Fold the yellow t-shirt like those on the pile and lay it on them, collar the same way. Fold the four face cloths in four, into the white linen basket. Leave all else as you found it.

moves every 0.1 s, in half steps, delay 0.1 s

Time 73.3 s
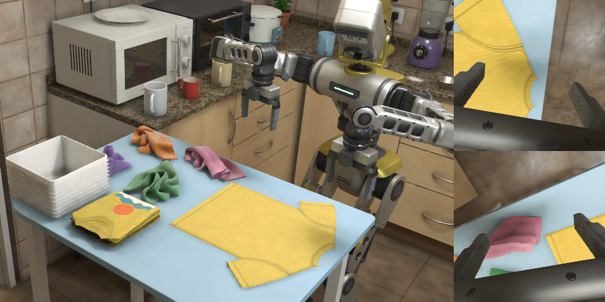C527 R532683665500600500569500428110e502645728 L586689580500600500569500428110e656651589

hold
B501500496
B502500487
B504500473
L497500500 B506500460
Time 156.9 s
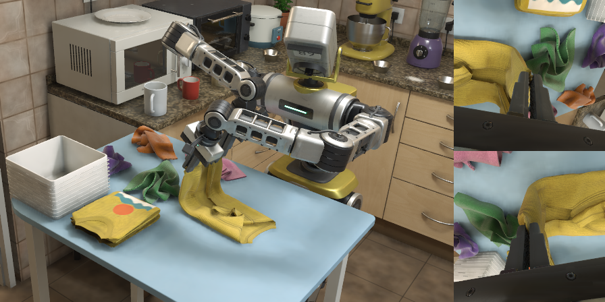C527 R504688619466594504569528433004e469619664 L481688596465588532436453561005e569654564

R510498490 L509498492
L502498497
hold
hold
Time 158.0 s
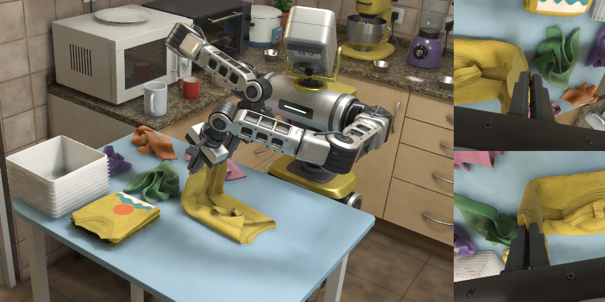C527 R507688617466594505569528433004e472619660 L484688593466588533436453561005e572654562

R532504469505500504500e538496459 L532504469502502504500
R535506466505500504500e541498456 L535506466502502504500
R536508468503500502500e539502457 L535508466503500502500
R535510469503500502500e538506459 L533510468503500502500
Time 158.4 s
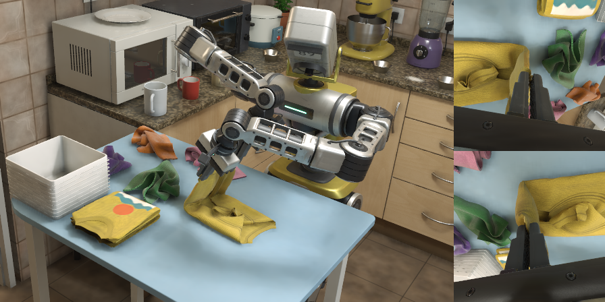C527 R514689610464593507568532434004e479618652 L491689586464587534438450561005e580656558

R535512469505498504500e540508460 L533510468503500502500
R535514469505498504500 L533512468503500502500
R533516468505500504500 L533518468503500502500
R532518469505502504500 L532520469503500502500
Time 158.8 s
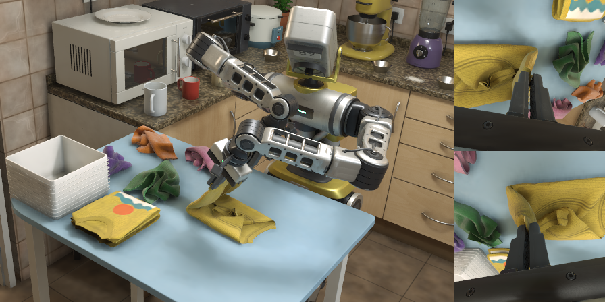C527 R521692603462592510568535435004e488620643 L499692580463585536439448560005e588659554

R531522471505500504500 L532522469503500502500
R531524471503500502500 L531524471502500504500
R530526473503500502500 L530526473502500504500
R528530474505500504500 L528530474503500502500
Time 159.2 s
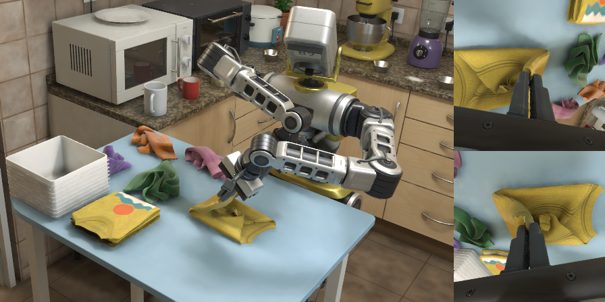C527 R528696597460591513566539436004e496625635 L505696573461584538440445558005e597663552

R527532476505500504500 L527532473503500502500
R526534477505500504500 L526536474503500502500
R525536479503500505500 L523538478505500504500
R519540482505500507500 L518540484
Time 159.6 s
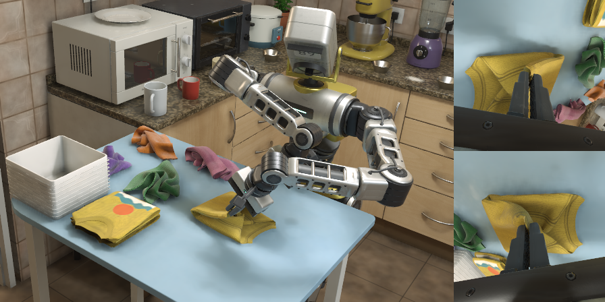C527 R534703592457589517565543437004e505631629 L511704568459582540441443557005e604668552

R516542487506500505500 L514542486502500504500
R512544489505500504500e509564476 L512544489502500504500
R510544490505500504500e489596476 L510544490505500504500
R507538495505500504500e485594483 L505538494503500502500
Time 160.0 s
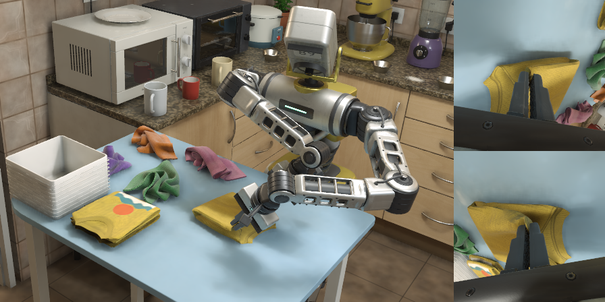C527 R537712589454586520563548439004e510640624 L514713565457580542443440556005e609673552

R502528497503500502500e492570491 L502528497
R503514500502500501500e498536496 L501514498500500503500
Re501512498
R500500500
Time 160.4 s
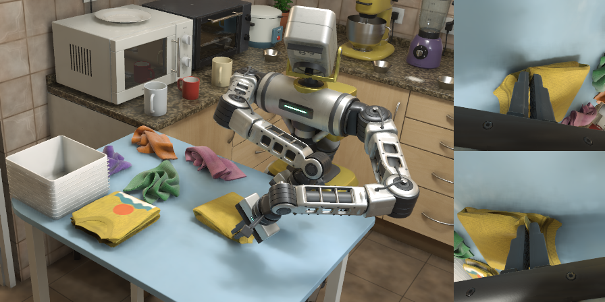C527 R537717588453585522562550440004e509655621 L515718565456579543444438555005e610676552

hold
hold
hold
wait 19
R505488497498500499512 L507490495500500500511
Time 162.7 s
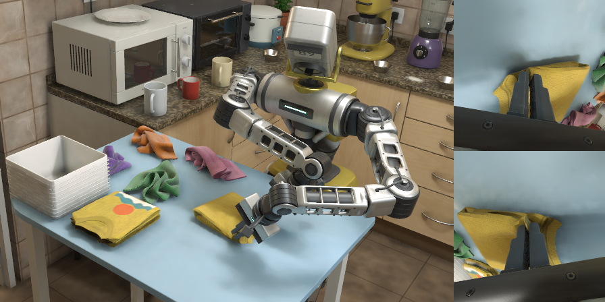C527 R537717588453585522563550440004e509656621 L515718565456579543444438555005e610676552

R511476493494500495517e496476505 L512478489500500500516
R513466490487500487500e484466507 L516466487498500499500
R512458492482500481506 L516460487495500493506
R507456498481502479500 L507456491488500486500
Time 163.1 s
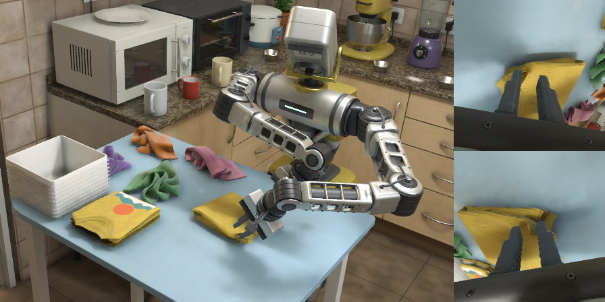C527 R540712587458589516566542437027e508651622 L517712562456579542444439556027e612674552

R502456501483502483505 L500458497481500479505
R496460505484500485500 L498460503476500476500
R497466507485500483505 L498464503474498474505
R495474509487500484500 L495472503476498473500
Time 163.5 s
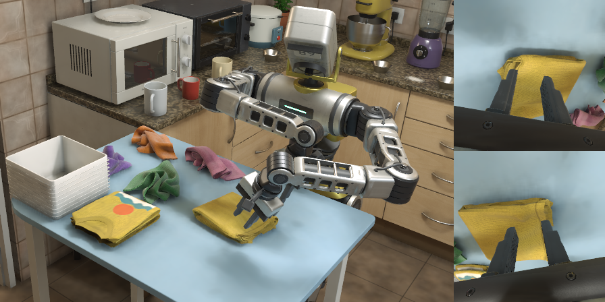C527 R540703587470595504570524432037e498646625 L518703562469590530436457563037e607665551

R494482511487502487500 L492480504479500475500
R492490514489508491500 L491488505484500482500
R489496517494514495504 L490494510489500488504
R484498520495516496500 L484498513491500493500
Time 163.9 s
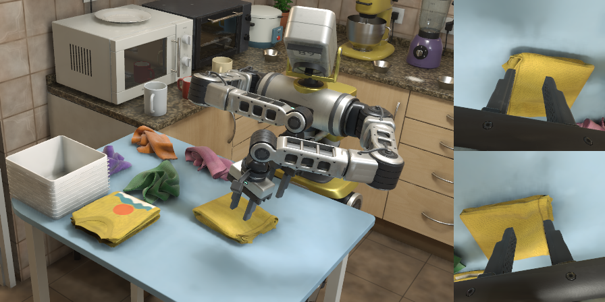C527 R538699590479598496568512428041e490644629 L516700563484597517430477567041e597657552

R477498525495516496500 L479498517492500494500
R469498532497514498500 L473498522493500492500
R466500537497514498504 L470498525493500492504
R462500541495516496500 L466498527493500492500
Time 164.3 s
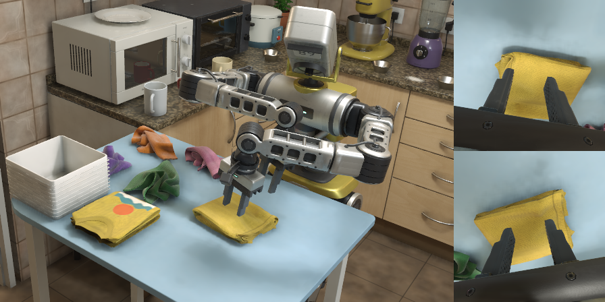C527 R533699596480598496560509421045e483643634 L511699567489599511429485568045e590655554

R459498544495516496500 L462498528492500494500
R454498548495516496500 L458498533492500494500
R450500552497516498500 L456498536492500491500
R447500557497516498500 L452500538492500491500
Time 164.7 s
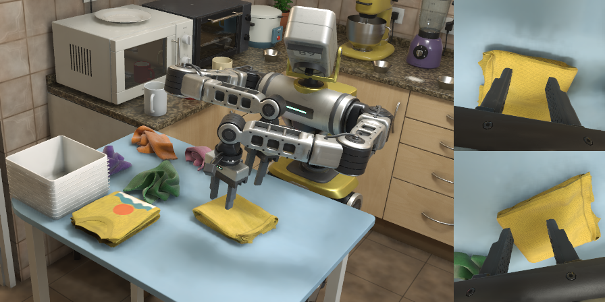C527 R524699605483598494551503414045e472643642 L503699573495600506428492569045e579653559

R447500557497514498505 L452500538492500494505
R455500546497512498500 L461500533494500495500
R469500532498508499500 L471500523
R485500516500504500500 L486500512498500499500
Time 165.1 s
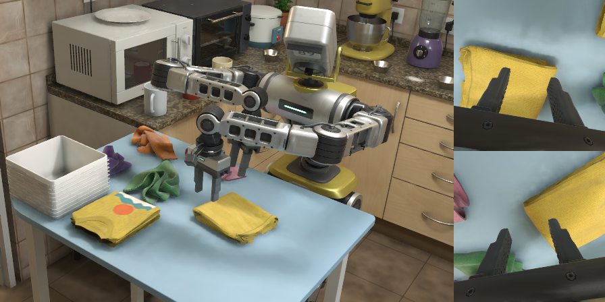C527 R514699616484598493542500409050e461644655 L494699581500600501428500569050e566651567

hold
R500500500
hold
hold
hold
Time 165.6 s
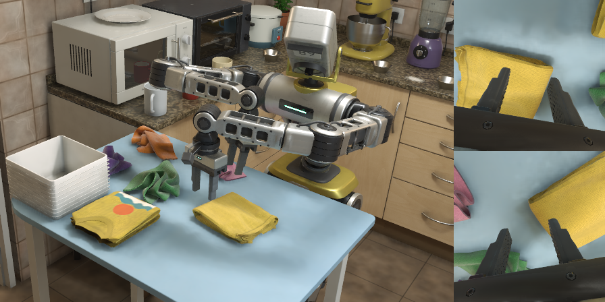C527 R513699617484598493541500409050e459645658 L493699581500600500428500569050e563650569

R498500499500508497500 L509498495500502500500
R498500499501516496500 L519496489500506500500
R497500500499524494500 L528492484500508500500
R497500500501530493500 L535490482500508500500
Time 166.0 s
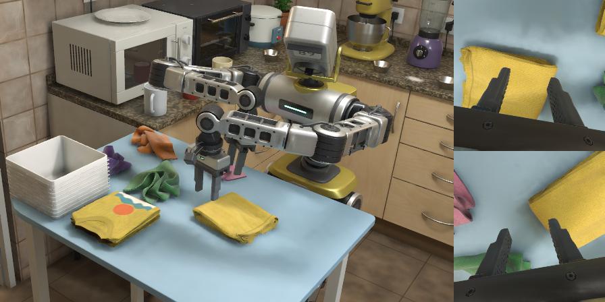C527 R512699617485599494534500406050e459645658 L495698580500600500430500571050e565650567

R496498499501534493500 L538490482500508500500
R497498498501534493500 L538492482500508500500
R497500498499534492500 L538492482501510498500
R497500498499534492504 L539492483501510498500
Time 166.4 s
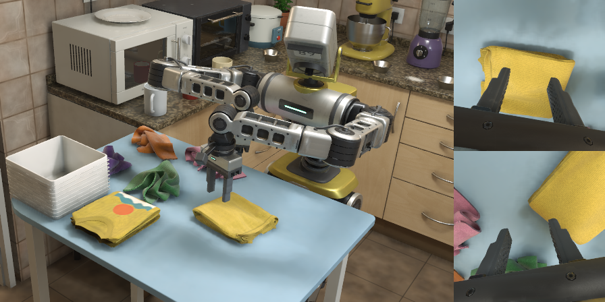C527 R512699617490599498510499401050e458645659 L503696576500600500434500575050e573649562

R494500498501534493500 L538492484500508500500
R495500496501532493500e497494510 L538492484500508500500
R497502498501532493500 L537494483500510500500e537492486
R497500498499532492500 L537494483500510500500
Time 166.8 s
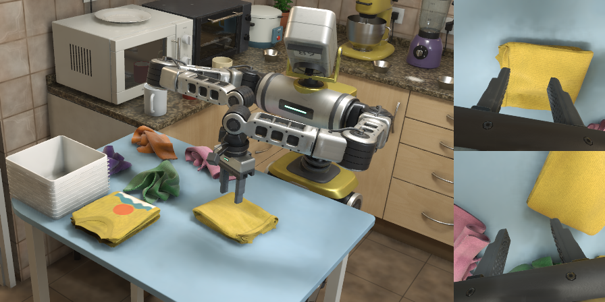C527 R511699616495600500485499401054e457646662 L511695573500600500439500580050e580649558

R495500496499534492500 L537494483500508500500
R495500496499534494500 L537496486500508500500
R495500496500534497500 L537498486500508500500
R497500495501534498500 L537496486500510500500
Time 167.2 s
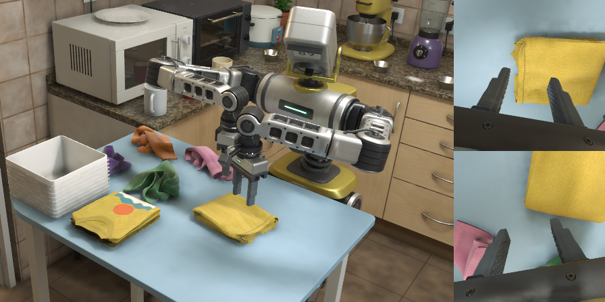C527 R510699616500600500464500407054e456646664 L518694570500600500444500583050e589648556

R495500493500534500500 L537496486501510498500
R493500492500534500500 L538496487500510497500
R493500492500534500500 L537498489498508499500
R493502492500534500500 L537496489500508500496
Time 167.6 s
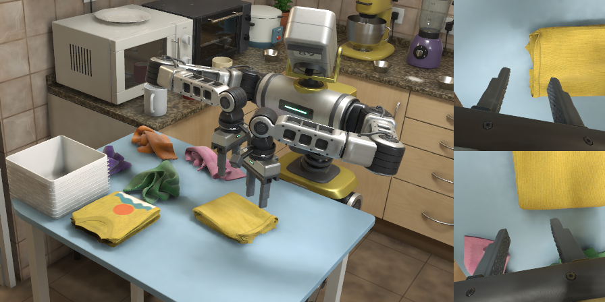C527 R509699614500600500439500421054e456646664 L527693566500600500451500587050e596649554

R493502492500532500500 L538496487500510500500
R492502491500534500500 L538498487500510500500
R492502491500534500500 L537498489500508500500
R492502491500534500500 L539498490501508498500
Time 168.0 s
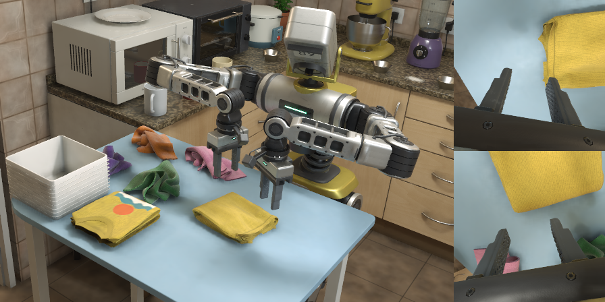C527 R507699613501600500421500439054e456645664 L535692564500600500457500590046e604649552

R493502489500534500500 L539498490501510498500
R493502489500534500500 L536498490500510500500
R493502489500534500500 L536498490500508500500
R492504491500534500500 L536498493500508500500
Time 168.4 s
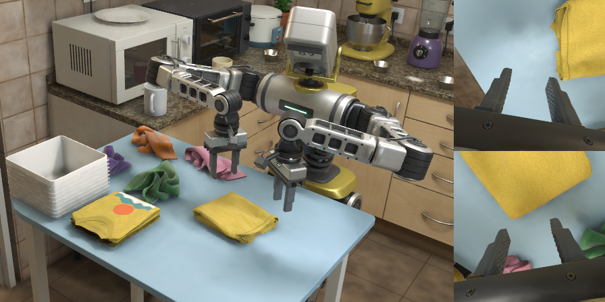C527 R506699611501600500410500457054e456645664 L542692562500600500463500593046e612650552

R490504490500534500500 L535498495500510500500
R492504488500534500500e504488498 L533498493500510500500
R493502489502534501500e504490495 L533498493500508500500
R493502489502534501500e504494495 L532498495500508500500
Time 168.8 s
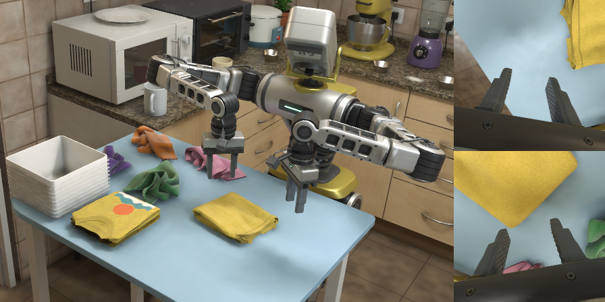C527 R504700608501600500401501485054e457644663 L551691560500600500470500595046e620651553

R493504489500532500500 L531500497501510498500
R492506491500532500504 L528500497501510498494
R493506492498534499500 L527500498500512500500
R493508492498534496500 L527500501500514500500
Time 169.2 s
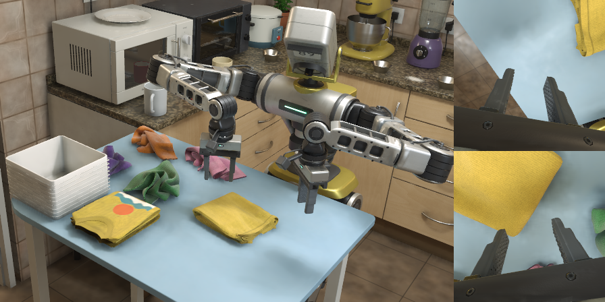C527 R502701606500600500400500509058e457643663 L557691560500600500476500597040e626652554

R493510492498534496500 L527500501500516500500
R495514491498534496500 L527500501500518500500
R495518491497534495500 L526500503500518500500
R493520492497534495500 L525500504500518500500
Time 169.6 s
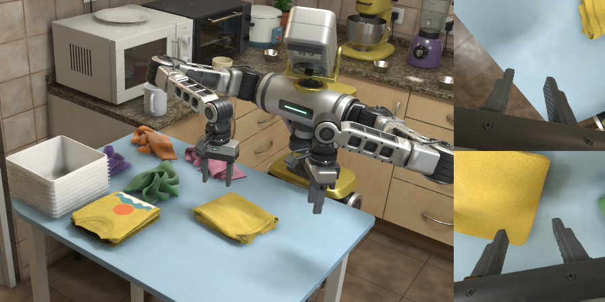C527 R501704604504600498406504534058e457645663 L563691560500600500489500599040e632653555

R493522492498534496500 L523500503500518500500
R495524491498532496500 L525500504500516500500
R495524491497532495500 L523500506500516500500
R493524492498532496500 L521500506500518500500
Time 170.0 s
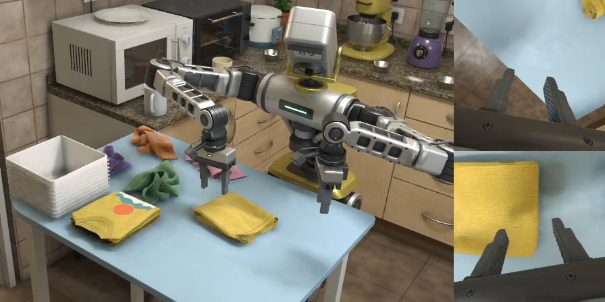C527 R500709602506600495417508556058e456647664 L568691561500600500501500600040e637654557

R495520493498526496500 L516500505500514500500
R498514493500518497500 L512500504501510498500
R500506497498510499500 L506500502
R500502500
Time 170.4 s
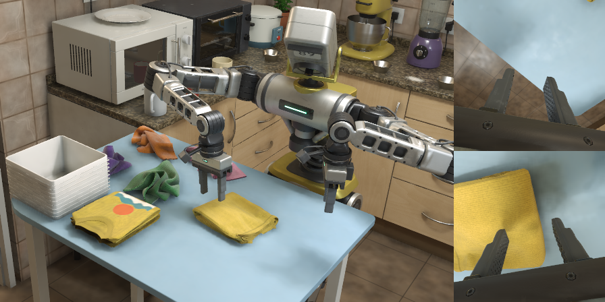C527 R499712601508599493429510569058e455650665 L571691562500600500511500599040e641655558

hold
R500500500
hold
R501506498
R502512497
R504518498
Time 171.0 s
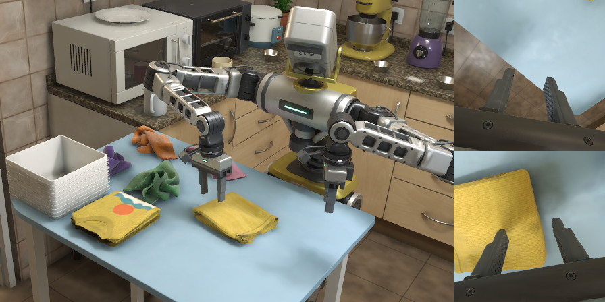C527 R499713601508599492429511569058e455650665 L571691562500600501511499599040e641655558

R504522498
R505524497
R505524497
R504520498
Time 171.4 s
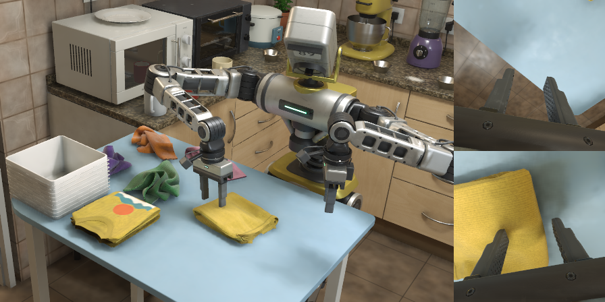C527 R500717600508599492429511569058e455652663 L571691562500600501511499599040e641655558

R502514497
hold
hold
hold
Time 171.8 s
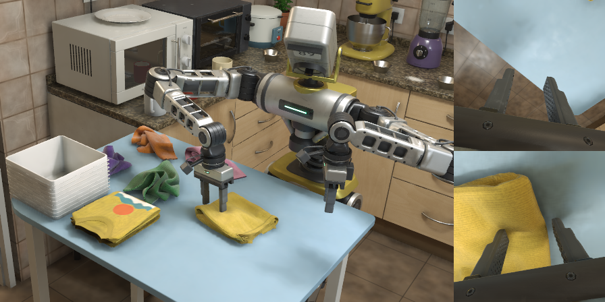C527 R500720600508599492429511569058e455654662 L571691562500600501511499599040e641655558

R500502500
R500504500
R500506500
R500506500
R500508500
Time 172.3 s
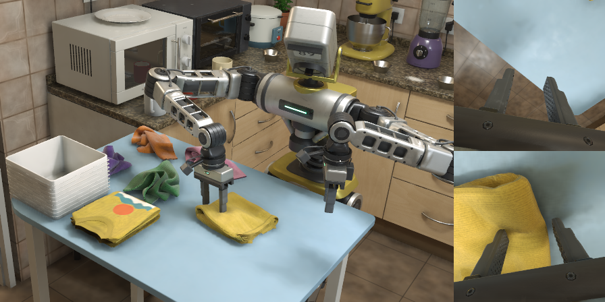C527 R500721600508599492429511569058e455654662 L571691562500600501511499599040e641655558

R500508500
R500508500
hold
R500504500
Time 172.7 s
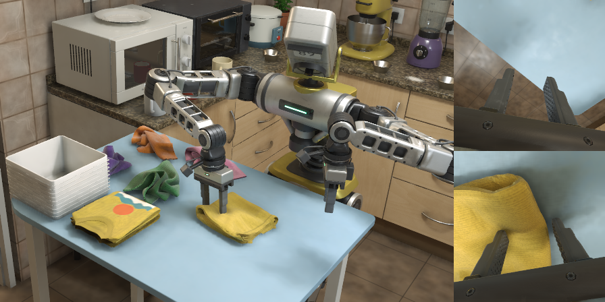C527 R501722600508599492429511569058e455655662 L571691562500600501511499599040e641655558

R500504500
R501506498502500501496
R504506498
R504506498502500501495
R502506497
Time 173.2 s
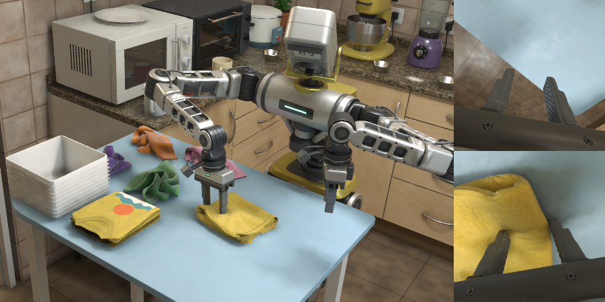C527 R501722599508599492429511569054e456655661 L571691562500600501511499599040e641655558

R502506497501500498491
R505506497
R504508498502500501497
R504508498
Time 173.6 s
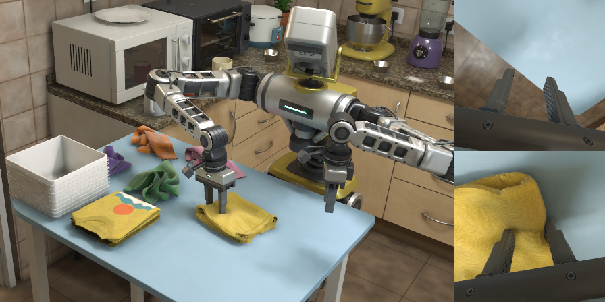C527 R502722598508599492429512569040e456655661 L571691562500600501511499599040e641655558

R504508498502500501495
R505508497
R504508498503500500495
R505506497
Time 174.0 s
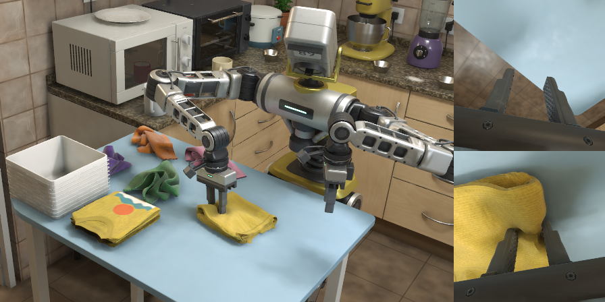C527 R503722598508599491429511569032e456655660 L571691562500600501511499599040e641655558

R504508498503502500495
R505508497
R504508498502500501495
R505508497
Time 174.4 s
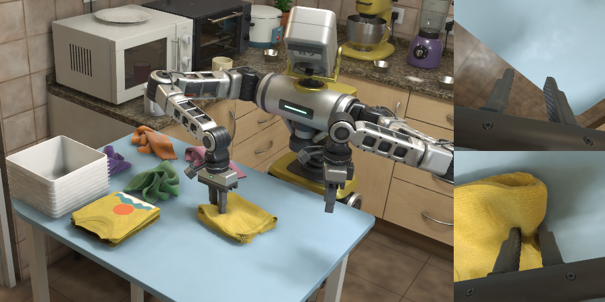C527 R503722597508599492429511570023e457655659 L571691562500600501511499599040e641655558

R505508497503500500494
R505506497
R502508497503500500495
R504508495
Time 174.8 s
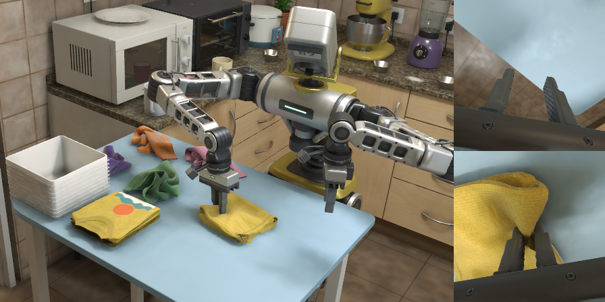C527 R504722596508599492429511570014e458655657 L571691562500600501511499599040e641655558

R504508495
R505506497500500500500
R505506497500500500495
R504506498500498500495
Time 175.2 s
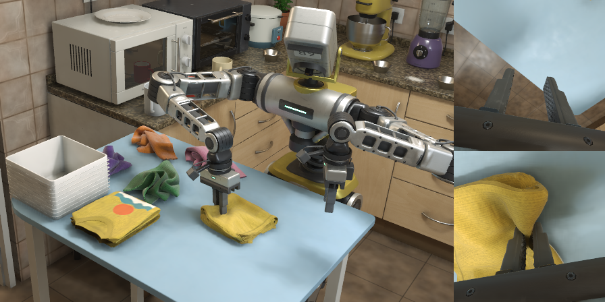C527 R505722595508599492429511570010e458655656 L571691562500600501511499599040e641655558

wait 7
R500506500
hold
hold
R501490498
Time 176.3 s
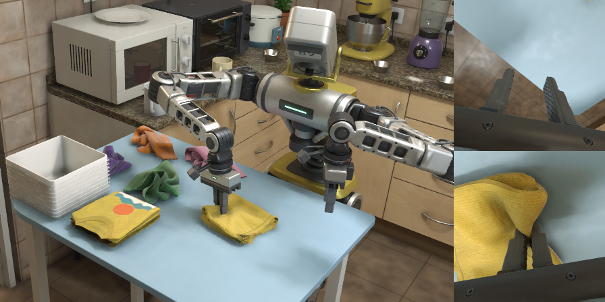C527 R505722595507599492429511569008e458655656 L571691562500600501511499599040e641655558

R502478497
R507462495
R508450493503500500500
R509442489
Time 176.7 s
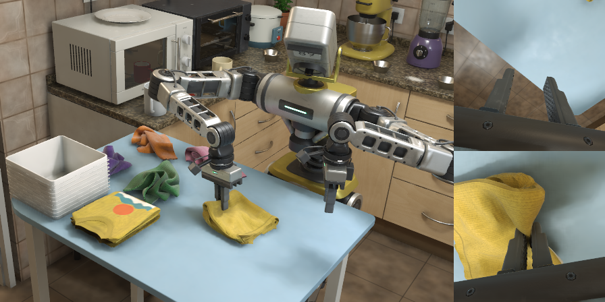C527 R506716594508599493429510569008e459653656 L571691562500600501511499599040e641655558

R513444487503500502500
R515446484502500504500
R517446483503500502500
R517446483503500502500
